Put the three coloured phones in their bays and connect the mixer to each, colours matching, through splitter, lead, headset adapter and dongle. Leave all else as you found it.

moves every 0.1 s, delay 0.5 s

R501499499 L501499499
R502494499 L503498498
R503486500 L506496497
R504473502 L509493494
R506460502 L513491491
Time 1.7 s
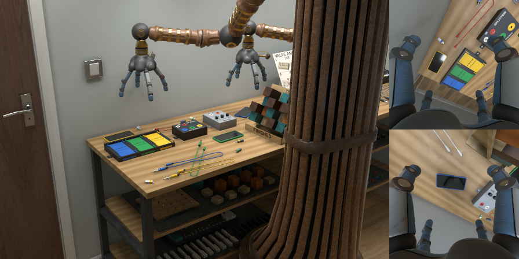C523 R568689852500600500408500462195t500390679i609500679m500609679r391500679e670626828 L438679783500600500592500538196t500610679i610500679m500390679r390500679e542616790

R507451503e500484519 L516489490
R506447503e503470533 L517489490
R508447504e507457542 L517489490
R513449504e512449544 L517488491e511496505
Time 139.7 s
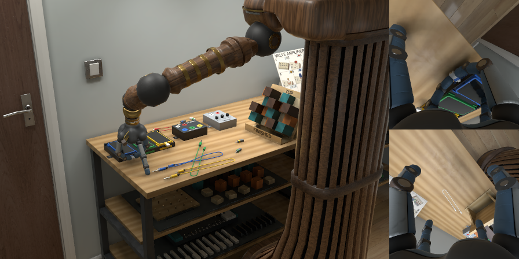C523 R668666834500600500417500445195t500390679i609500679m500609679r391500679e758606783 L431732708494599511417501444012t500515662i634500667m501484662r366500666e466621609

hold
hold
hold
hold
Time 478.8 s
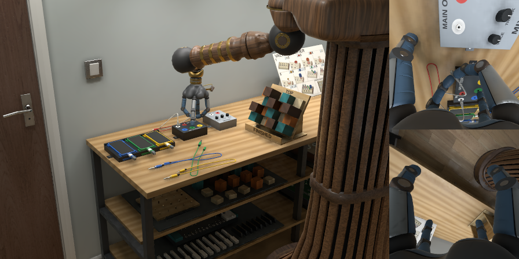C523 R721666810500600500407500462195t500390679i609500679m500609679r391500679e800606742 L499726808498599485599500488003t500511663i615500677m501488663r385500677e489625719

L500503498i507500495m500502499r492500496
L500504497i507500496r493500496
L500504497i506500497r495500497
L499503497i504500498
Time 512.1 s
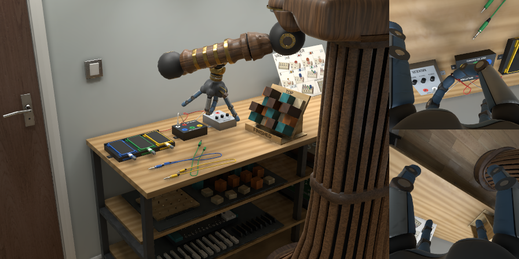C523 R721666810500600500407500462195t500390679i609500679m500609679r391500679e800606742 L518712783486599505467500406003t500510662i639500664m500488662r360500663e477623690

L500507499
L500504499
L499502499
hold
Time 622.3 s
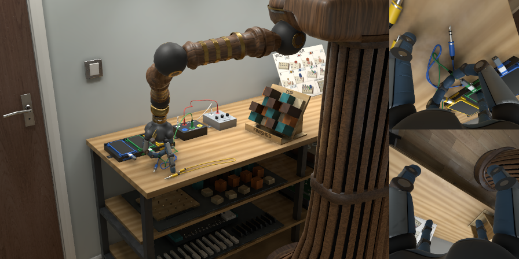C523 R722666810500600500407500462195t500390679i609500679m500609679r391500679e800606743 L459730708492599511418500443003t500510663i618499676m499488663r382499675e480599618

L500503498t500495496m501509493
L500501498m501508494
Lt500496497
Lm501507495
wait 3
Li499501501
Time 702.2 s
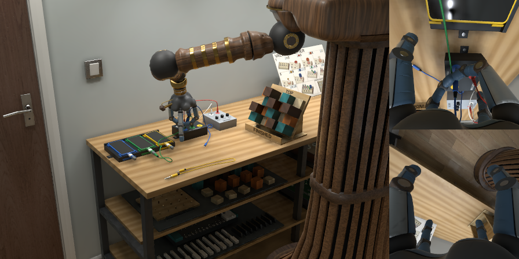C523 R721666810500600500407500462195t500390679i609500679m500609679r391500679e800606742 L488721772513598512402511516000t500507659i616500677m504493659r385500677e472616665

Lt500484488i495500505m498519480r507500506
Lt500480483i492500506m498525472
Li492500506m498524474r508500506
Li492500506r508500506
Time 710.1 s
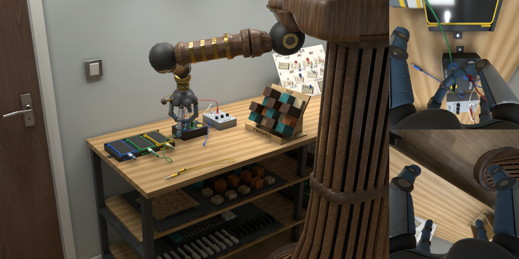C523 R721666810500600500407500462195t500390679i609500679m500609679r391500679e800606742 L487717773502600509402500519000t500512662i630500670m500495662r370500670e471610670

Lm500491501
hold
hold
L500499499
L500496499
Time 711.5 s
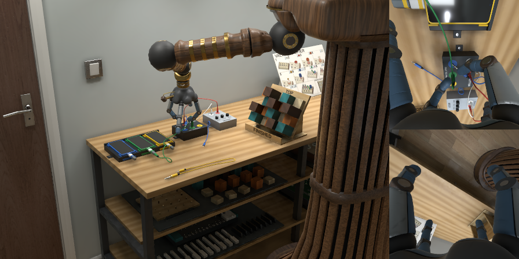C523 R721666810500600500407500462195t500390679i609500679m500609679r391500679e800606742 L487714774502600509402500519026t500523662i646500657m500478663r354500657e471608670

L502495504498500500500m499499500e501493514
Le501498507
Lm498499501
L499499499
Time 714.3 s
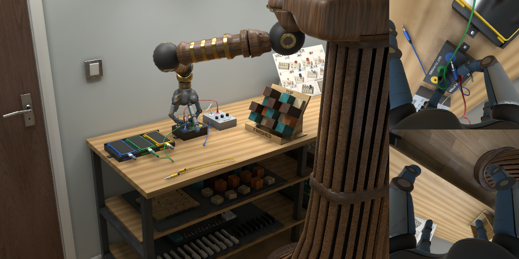C523 R721666810500600500407500462195t500390679i609500679m500609679r391500679e800606742 L488721782501600500408501461027t500523662i646500657m499476663r354500657e473613685

hold
hold
hold
hold
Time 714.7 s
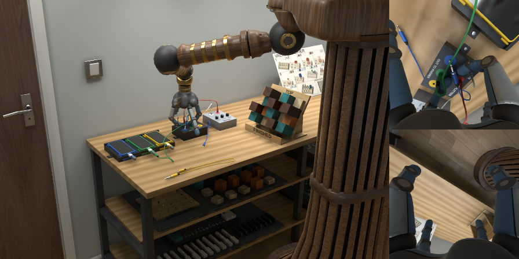C523 R721666810500600500407500462195t500390679i609500679m500609679r391500679e800605742 L487724782501600500408500461026t500523662i646500657m500477663r354500657e474616685

Lt500496501m500505500
hold
Lt500495500m500505500
Lt500495500m500505500
Lt500495500m500505500
Lt500495500m500506500
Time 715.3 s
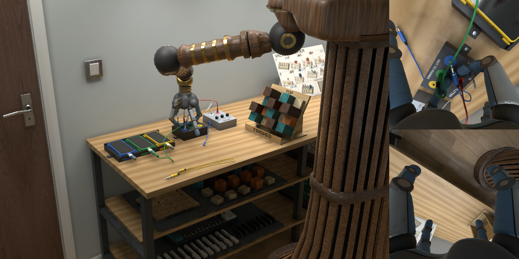C523 R721666810500600500407500462195t500390679i609500679m500609679r391500679e800606742 L488725782501600500408500461026t500523662i646500657m500477663r354500657e474616685

Lt500499499i499500501m500503498
Lt500498497i495500504m500506495r505500504
Lt500496495i492500506m500508492r507500506
Lt500496496i492500506m500507494r508500506
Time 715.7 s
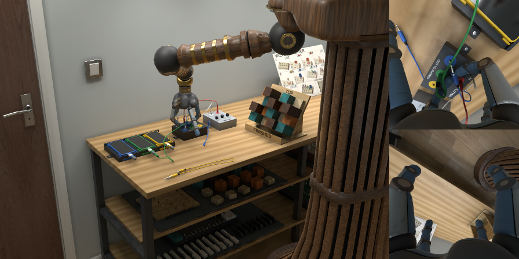C523 R721666810500600500407500462195t500390679i609500679m500609679r391500679e800606742 L488725782501600500408500461014t500517663i646500657m500483663r354500657e474616685

Lt500495497i492500506m500507495r508500506
Lt500496498i492500506m500507496r508500506
Li492500505r508500505
L500499500i492500505r508500505
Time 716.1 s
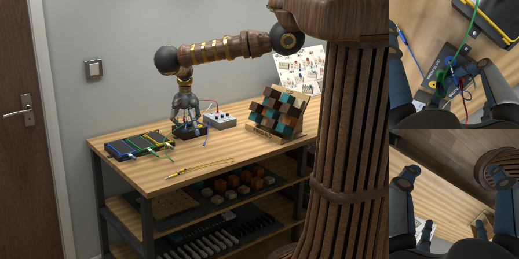C523 R721666810500600500407500462195t500390679i609500679m500609679r391500679e800606742 L488725782501600500408500461011t500516663i643500659m500485663r356500659e474616685

L501499501i492500505r508500505
Li493500504r508500505
Li492500504r508500505
Li493500504r509500504
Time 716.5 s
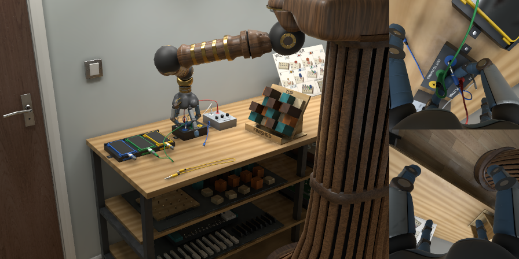C523 R721666810500600500407500462195t500390679i609500679m500609679r391500679e800606742 L488725782501600500408500461010t500515662i634500667m500485663r366500667e474616685

Li494500503r507500504
Li495500503r505500502
hold
hold
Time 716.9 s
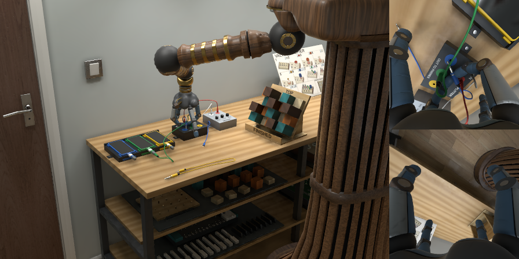C523 R721666810500600500407500462195t500390679i609500679m500609679r391500679e800606742 L488725782501600500408500461010t500515662i624500672m500486663r376500673e474616686

hold
hold
L500495499502499501500t500496498i499500500m499508495
L500491500503498502500
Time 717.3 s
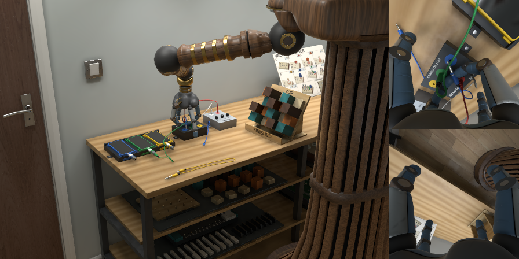C523 R721666810500600500407500462195t500390679i609500679m500609679r391500679e800606742 L488725782501600500408500461010t500515662i617500676m500486663r384500677e474616686

L500490500504497502500t500496497
L500490500506497502500t500495497e497493491
L500489500509499504500e496493483
L501488499512500506500m498507496
L501488499514500507500
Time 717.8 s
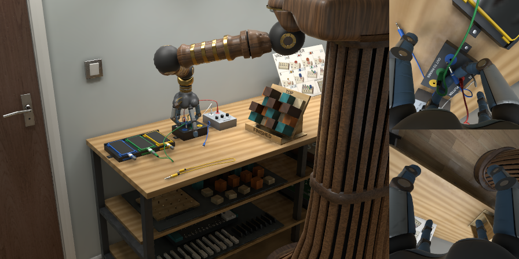C523 R721666811500600500407500462195t500390679i609500679m500609679r391500679e800606742 L488724782499600502408500460009t500515662i615500677m500486662r384500677e474616685

L501487500514500506500
L501485500508502503500
L501482501501504500500
L501481503498504499500
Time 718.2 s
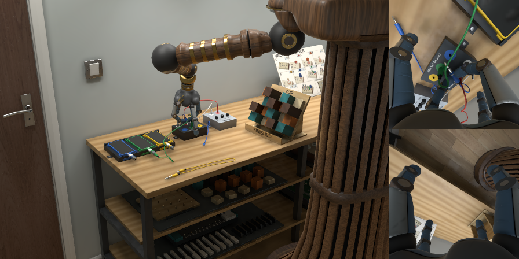C523 R721666810500600500407500462195t500390679i609500679m500609679r391500679e800606742 L488719783494599513409500458007t500514662i615500677m500487662r384500677e473613680

L502481503497505499500
L506480502495507498500t500495497m502507496
L512480501493509497500e499480520
L516480502492510497500e500479525
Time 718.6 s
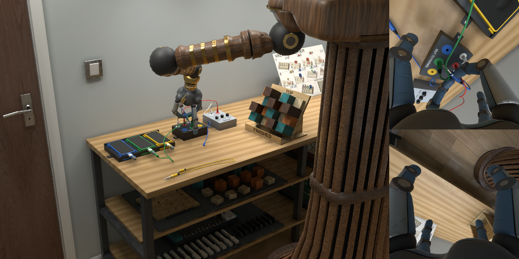C523 R721666810500600500407500462195t500390679i609500679m500609679r391500679e800606742 L488713784488595528408500460007t500514662i615500677m498487662r384500677e472613669

L516481503492510497500e501483524
L511488502495506498500t500495496m499507495e501491515
hold
hold
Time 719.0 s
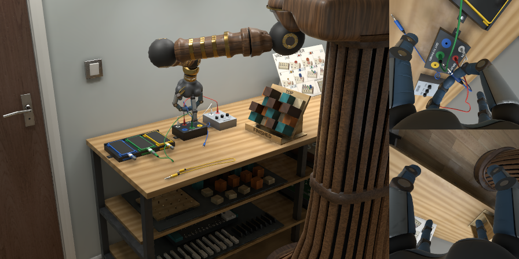C523 R721666810500600500407500462195t500390679i609500679m500609679r391500679e800606742 L490705785492597522405500468006t500513662i615500677m499488662r384500677e471606672

L499499498
Lt500498500m501504498
hold
Lt500499503i531500481m501501503r470500481
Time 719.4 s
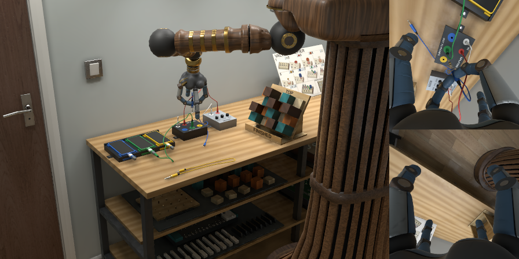C523 R721666811500600500407500462195t500390679i609500679m500609679r391500679e800605742 L496699786497599514402500479005t500512662i615500677m500488663r384500677e471599680

Lt500498503m500502503
Lt500497502m500502502
Lt500498499i507500494m500503498r492500494
Lt500497497i499500500m500505496r503500502
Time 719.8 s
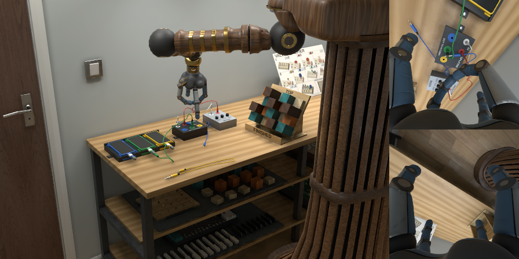C523 R721666810500600500407500462195t500390679i609500679m500609679r391500679e800605742 L496699786497599514402500479000t500509660i615500677m500493660r384500677e471599680

Li497500503r507500505
Lt500497498i496500503r507500506
Li498500501r506500505
Lt500498498i498500501r506500504
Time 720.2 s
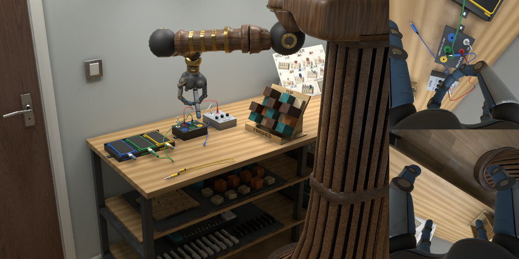C523 R721666810500600500407500462195t500390679i609500679m500609679r391500679e800605742 L496699786497599514402500479000t500508664i644500660m500492664r356500659e471599680

Li495500504m500504497r504500503
Li494500505r504500502
Li494500504
Li498500501m500503497
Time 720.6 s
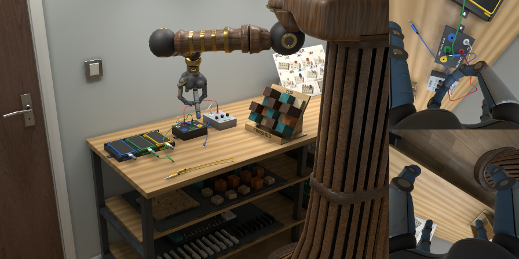C523 R721666810500600500407500462195t500390679i609500679m500609679r391500679e800605742 L496699786497599514402500479000t500508663i639500663m500492663r361500663e471599680

Lt500498498
L500500499500498500500t500499499i501500499m500502498r499500500
L499502500498491499500t500504499i504500497m500497499r495500497
L498503501497485498500t500512500i510500493m500488500r490500493
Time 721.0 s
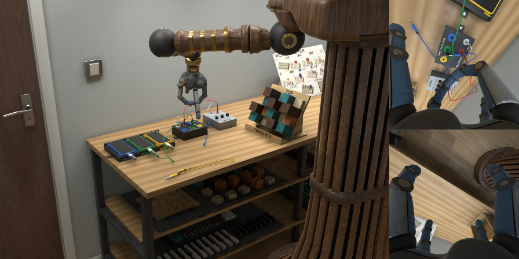C523 R721666810500600500407500462195t500390679i609500679m500609679r391500679e800605742 L496699786497599514402500479000t500508663i635500667m500493663r367500668e471599680

L498504502496483498500t500515500i512500491m500484500r488500490
L498505501496483498500t500511501i509500493m500487501r490500492
L498505501497483498500e502503511
L498504501497483498500t500501500
L498503501496483498500m501500500
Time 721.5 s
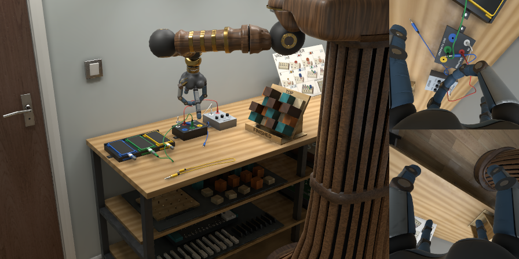C523 R721666810500600500407500462195t500390679i609500679m500609679r391500679e800605742 L496699786497599513404501473000t500509663i634500667m500492663r367500667e471600681

L498505501496484498500t500499500
L498510500497488499500m500501500
L498514500499492500500
L499518499
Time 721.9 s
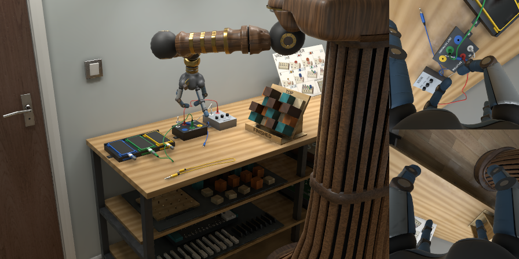C523 R721666811500600500407500462195t500390679i609500679m500609679r391500679e800606742 L495702787498600506414502449027t500523663i645500659m500477663r354500658e472602685

L500521498
L500521498500500500500e503511504
L500520498e503509505
L500516498
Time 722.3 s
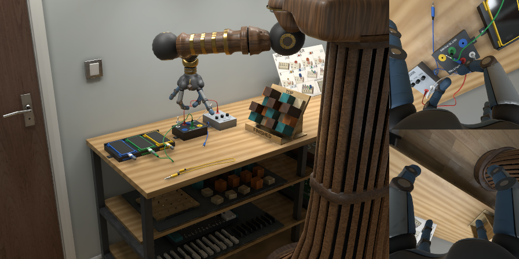C523 R721666810500600500407500462195t500390679i609500679m500609679r391500679e800606742 L494704788500600500429500430026t500523663i645500659m500477663r354500657e473605689

L501513498
L500512498
L500510498
L500505498
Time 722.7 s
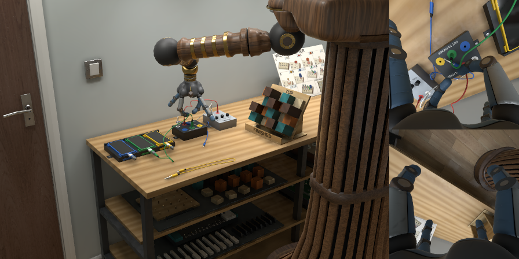C523 R721666810500600500407500462195t500390679i609500679m500609679r391500679e800606742 L494714787500600500431500427026t500523663i645500659m500477663r354500657e474610690

hold
hold
hold
hold
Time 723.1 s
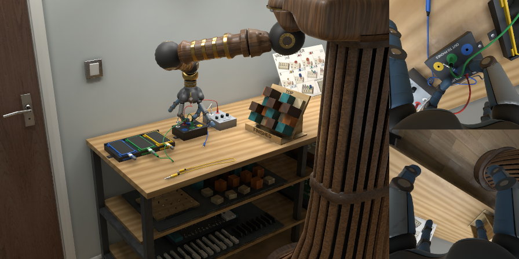C523 R721666810500600500407500462195t500390679i609500679m500609679r391500679e800606742 L494720787500600500431500428026t500523663i645500659m500477663r354500657e475614691

L500502499500497500500
L500505499500494500500
L500507498500493500500
L500507498500494500500
L500505499
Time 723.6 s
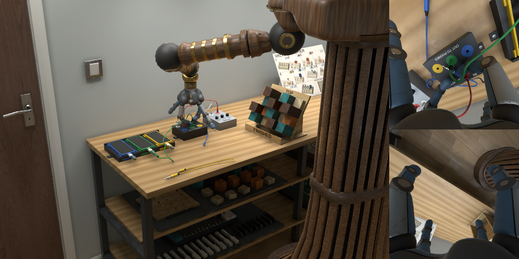C523 R721666810500600500407500462195t500390679i609500679m500609679r391500679e800606742 L494722787500600500431500428026t500523663i645500659m500477663r354500657e475615691

L500503499501499500500
hold
L500500499
hold
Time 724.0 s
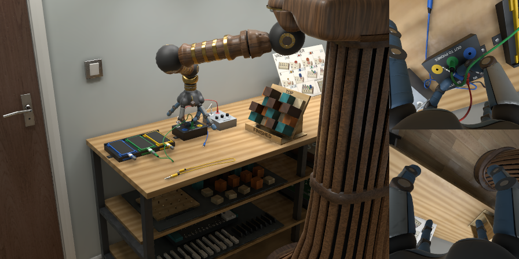C523 R721666810500600500407500462195t500390679i609500679m500609679r391500679e800606742 L494724787500600500437500422026t500523663i645500659m500477663r354500657e475617691

hold
L500500499
L500501499
Lt500495500m500505500
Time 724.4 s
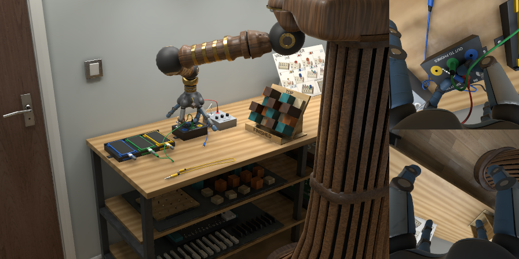C523 R721666810500600500407500462195t500390679i609500679m500609679r391500679e800606742 L494726787500600500439500421026t500523663i645500659m500477663r354500657e476618690

hold
L500501499t500495500m500505500
L500502499t500495500m500505500
Lm500505500
Lt500496501
Lt500500501m500500501
Lt500498499i500500499m500503498r502500502
Lt500496497i496500503m500507496r507500506
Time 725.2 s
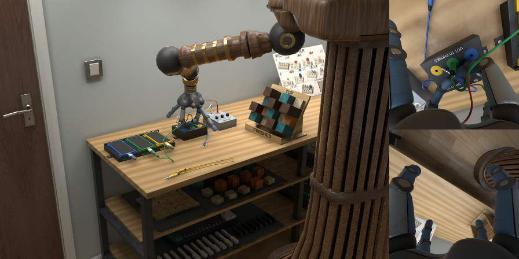C523 R721666810500600500407500462195t500390679i609500679m500609679r391500679e800606742 L494726787500600500439500421016t500517662i645500659m500482662r354500657e476618690

Lt500495497i492500506m500508495
L500501498i492500506r508500506
Li495500504r508500506
Li498500501r508500506
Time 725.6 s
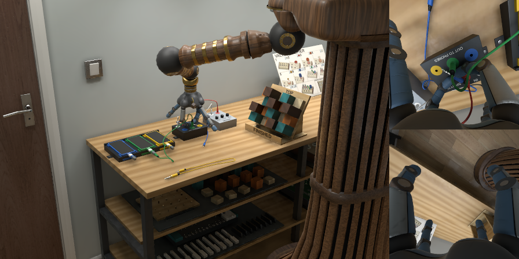C523 R721666810500600500407500462195t500390679i609500679m500609679r391500679e800606742 L494726787500600500439500421009t500514663i645500659m500485663r354500657e476618690

Lr508500505
L500502499i499500500r508500505
Li495500503r508500505
Li493500504r508500505
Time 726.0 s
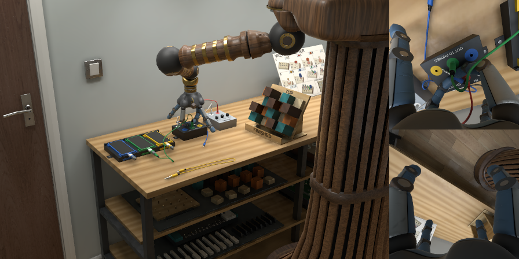C523 R721666810500600500407500462195t500390679i609500679m500609679r391500679e800606742 L494726787500600500439500421007t500513662i633500668m500486662r361500663e476618690

Li493500504r508500505
hold
Li496500502r503500501
hold
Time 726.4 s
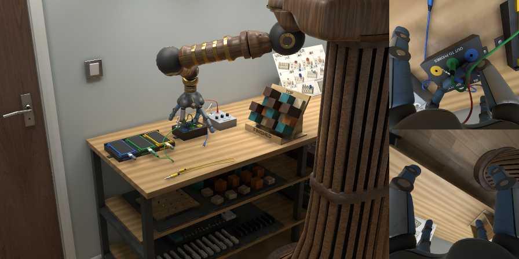C523 R721666810500600500407500462195t500390679i609500679m500609679r391500679e800606742 L494726787500600500439500421007t500513662i630500670m500486662r371500670e476618690

L500500499
L500496499t500495497i497500501m500508495r503500501
L501492499
L501490499i497500501
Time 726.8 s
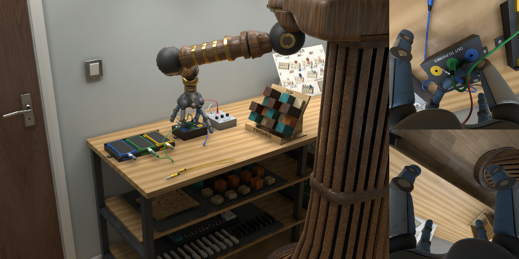C523 R721666810500600500407500462195t500390679i609500679m500609679r391500679e800606742 L494726787500600500439500421007t500513662i623500674m500486662r380500676e476618690

L503490502501500501500i497500501
L506490508503501504500
L509490512504501506500
L511490513505501506500
L512488512506502507500e501492510
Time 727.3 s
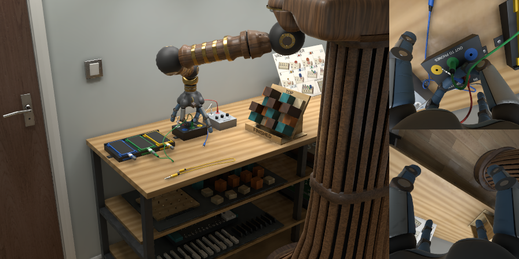C523 R721666811500600500407500462195t500390679i609500679m500609679r391500679e800606742 L494725787500600500439500421007t500512662i618500676m500486662r383500676e476618690

L515485509507503508500e500490508
L518483507507503509500e500491507
L519483506508504510500e501493508
L520483502508506508500e500492504
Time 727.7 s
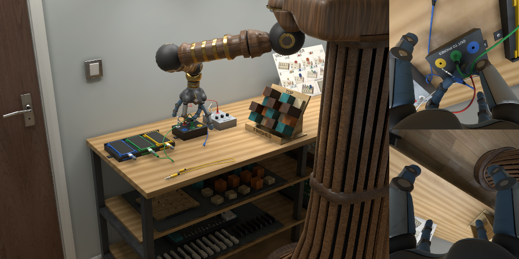C523 R721666810500600500407500462195t500390679i609500679m500609679r391500679e800605742 L496720790495600504438500421007t500512662i615500677m500486662r384500677e475615692

L521485495506509506500
L521488487504513504500
L523491481502516501500
L523491479501517500500
